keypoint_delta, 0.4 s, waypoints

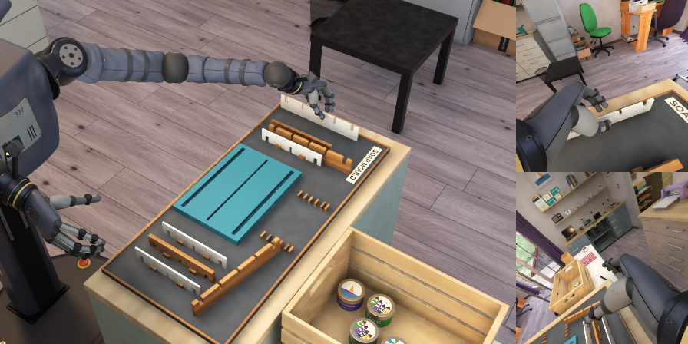R -330 948 828, 88 41 23, 23 6 -97, 96, tips 15 -12 123, 21 106 124, 4 106 125, -13 107 122, -28 104 102. L 187 1207 1477, 38 90 -21, -57 6 -82, 23, tips 15 -28 125, 24 -66 125, 6 -66 125, -10 -40 66, -21 -39 60. Camera 1273, -1 70 71, 100 1 0

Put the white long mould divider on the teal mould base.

R500500500 L499518499509498511494500491t500492500i500505500m500507500r500500500l500500500
